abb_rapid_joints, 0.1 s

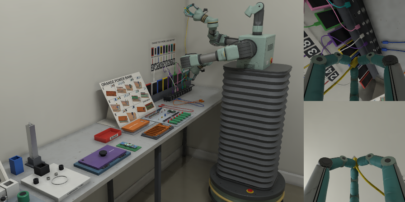R joints 90 11 -58 118 23 -115 -85, 565 -25 699, 91 1 42, 42 0 -91, 9, tips 0 -6 133, 13 8 133, -14 8 133. L joints 75 12 -95 111 62 -115 139, 556 -28 183, 76 -5 -64, -65 -6 -76, 18, tips 0 17 133, 15 -8 133, -14 -8 133. Torso joints 385. Base. Camera -487 2041 679, 53 -80 -29, -84 -55 0
T_ROB_R: MoveAbsJ [89.8,11.5,-58.1,118.1,22.9,-115.4,-85.3], vmax, fine, tool0;
T_ROB_R: g_MoveTo 9.1;
T_ROB_R: Set_thumb [0.0,-6.1,132.7];
T_ROB_R: Set_index [13.3,7.7,133.3];
T_ROB_R: Set_middle [-13.9,8.3,132.7];
T_ROB_L: MoveAbsJ [75.2,11.8,-94.6,111.2,61.9,-114.8,139.3], vmax, fine, tool0;
T_ROB_L: g_MoveTo 17.5;
T_ROB_L: Set_thumb [0.0,16.8,132.7];
T_ROB_L: Set_index [14.9,-8.1,133.0];
T_ROB_L: Set_middle [-14.3,-8.3,132.7];
Set_torso [385.1];
Set_base [0.0,0.0,0.0];

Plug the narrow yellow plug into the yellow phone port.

T_ROB_R: g_MoveTo 6.7;
T_ROB_R: Set_thumb [0.0,10.0,118.7];
T_ROB_R: Set_index [-11.7,-6.3,107.4];
T_ROB_R: Set_middle [9.1,-5.4,110.7];
T_ROB_L: MoveAbsJ [75.2,11.8,-94.6,111.1,61.8,-114.7,139.2], vmax, fine, tool0;
T_ROB_L: g_MoveTo 17.4;
T_ROB_L: Set_thumb [0.0,16.7,132.7];
T_ROB_L: Set_index [14.8,-8.0,133.0];
T_ROB_L: Set_middle [-15.1,-8.9,132.5];
Set_base [-0.2,0.0,0.0];
